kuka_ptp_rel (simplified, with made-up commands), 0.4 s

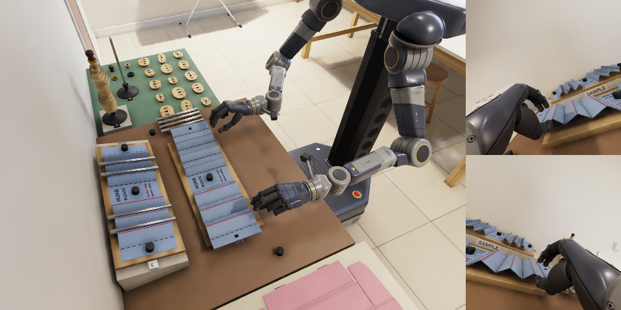R joints 16 32 -74 80 -59 -57 103, 623 -4 62, 80 11 -59, 59 -20 78, 25, tips 14 27 124, 24 67 125, 6 67 125, -10 40 66, -21 39 60. L joints 76 36 -76 79 -50 6 96, 636 362 67, 79 -15 -59, -61 -14 -78, 24, tips 15 -27 124, 24 -67 125, 7 -66 126, -10 -41 66, -21 -39 60. Torso joints 492. Base. Camera 881 757 790, -26 -62 -74, -92 39 -1

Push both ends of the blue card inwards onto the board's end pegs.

R: PTP_REL {A1 -0.48, A2 -0.02, A3 0.03, A4 -2.00, A5 -1.14, A6 0.53, A7 2.06}
R: GRIP(25.6)
L: PTP_REL {A1 -2.02, A2 -2.29, A3 3.67, A4 -2.10, A5 -0.16, A6 2.17, A7 -2.75}
L: GRIP(24.6)
